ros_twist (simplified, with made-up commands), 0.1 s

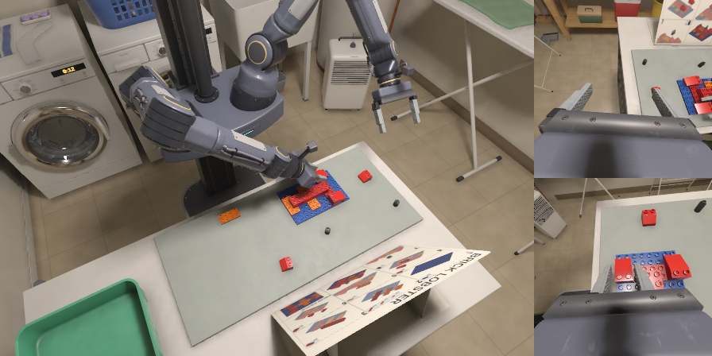R 427 180 895, 1 72 -70, 100 -1 0, 40. L 458 451 1003, 75 -14 -64, -18 -98 0, 110. Base. Camera 909 -254 1748, -52 27 -81, 49 87 -2

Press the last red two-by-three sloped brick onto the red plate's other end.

right_twist: {linear: {x: 0.000, y: 0.000, z: 0.000}, angular: {x: 0.00, y: 0.00, z: 0.00}}
right_gripper: {position: 0.045}
left_twist: {linear: {x: 0.000, y: 0.000, z: 0.000}, angular: {x: 0.00, y: 0.00, z: 0.00}}
left_gripper: {position: 0.110}
cmd_vel: {linear: {x: 0.000, y: 0.000}, angular: {z: 0.00}}
